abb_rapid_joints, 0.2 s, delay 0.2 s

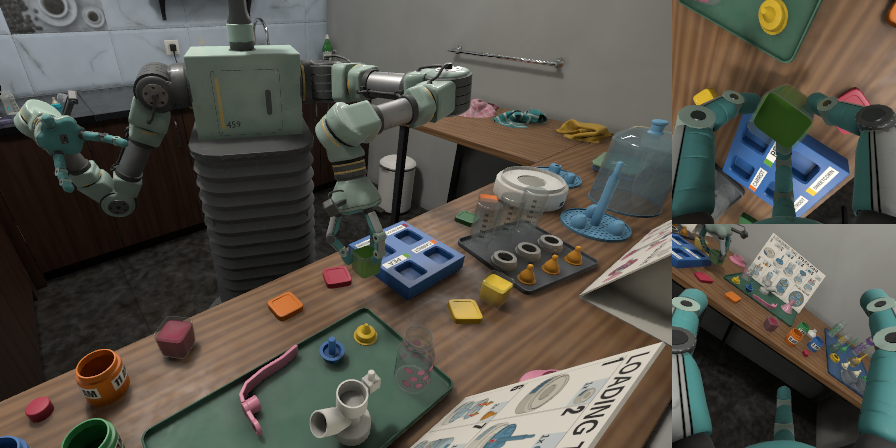R joints -9 26 80 142 -96 108 -147, 261 -349 245, 80 60 -7, 60 -80 6, 142, tips 0 -82 147, 71 41 147, -71 41 147. L joints 97 37 -99 111 -141 102 -57, 545 182 100, 36 12 -93, -15 -97 -19, 50, tips 0 33 146, 28 -16 146, -29 -17 146. Torso joints 316. Base. Camera 1102 -11 528, -83 20 -52, 23 97 1
T_ROB_R: MoveAbsJ [-9.3,25.7,80.4,141.7,-95.6,108.0,-147.0], vmax, fine, tool0;
T_ROB_R: g_MoveTo 142.1;
T_ROB_R: Set_thumb [0.0,-81.8,146.7];
T_ROB_R: Set_index [70.7,40.8,146.7];
T_ROB_R: Set_middle [-70.7,40.8,146.7];
T_ROB_L: MoveAbsJ [96.7,36.6,-99.4,110.6,-140.9,101.7,-56.6], vmax, fine, tool0;
T_ROB_L: g_MoveTo 49.8;
T_ROB_L: Set_thumb [0.0,32.8,146.5];
T_ROB_L: Set_index [27.9,-16.0,145.7];
T_ROB_L: Set_middle [-29.1,-17.2,146.2];
Set_torso [316.3];
Set_base [0.0,0.0,0.0];

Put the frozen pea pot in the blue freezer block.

T_ROB_R: MoveAbsJ [-9.2,25.8,80.3,141.7,-95.6,108.0,-146.9], vmax, fine, tool0;
T_ROB_L: MoveAbsJ [95.6,50.0,-100.0,113.6,-142.1,99.3,-60.8], vmax, fine, tool0;
T_ROB_L: g_MoveTo 35.3;
T_ROB_L: Set_thumb [0.0,16.5,141.0];
T_ROB_L: Set_index [9.7,-5.6,138.7];
T_ROB_L: Set_middle [-9.0,-3.4,137.2];
Set_base [-0.2,-0.1,0.0];
